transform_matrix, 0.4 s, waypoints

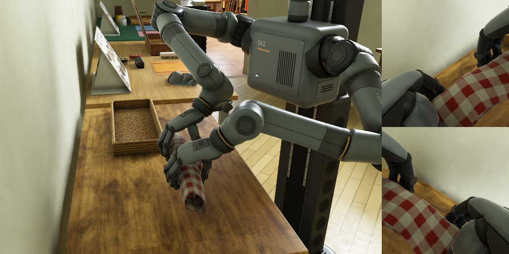R 517 41 89, 18 12 -98, 95 -30 13, 54, tips 17 8 123, 27 80 125, 6 77 125, -15 74 121. L 566 157 91, 3 -22 -98, -86 49 -13, 53, tips 17 -10 124, 27 -81 125, 6 -78 125, -15 -72 121. Base. Camera 1006 827 578, -51 -76 -40, -83 55 1
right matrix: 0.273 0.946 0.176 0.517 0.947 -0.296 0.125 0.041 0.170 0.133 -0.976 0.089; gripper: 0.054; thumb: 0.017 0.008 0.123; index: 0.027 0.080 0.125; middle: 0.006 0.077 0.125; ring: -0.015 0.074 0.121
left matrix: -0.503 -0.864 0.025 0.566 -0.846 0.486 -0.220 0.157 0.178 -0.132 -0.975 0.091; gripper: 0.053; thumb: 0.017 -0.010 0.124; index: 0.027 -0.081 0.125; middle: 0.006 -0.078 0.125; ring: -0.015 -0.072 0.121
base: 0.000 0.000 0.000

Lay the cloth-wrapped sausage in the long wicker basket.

right matrix: 0.269 0.948 0.173 0.506 0.948 -0.292 0.127 -0.033 0.171 0.130 -0.977 0.118; gripper: 0.039; thumb: 0.018 0.031 0.121; index: 0.026 0.068 0.123; middle: 0.006 0.069 0.123; ring: -0.015 0.072 0.121
left matrix: -0.505 -0.863 0.023 0.554 -0.845 0.489 -0.218 0.083 0.177 -0.129 -0.976 0.120; gripper: 0.038; thumb: 0.018 -0.031 0.122; index: 0.026 -0.067 0.123; middle: 0.006 -0.071 0.123; ring: -0.015 -0.073 0.121
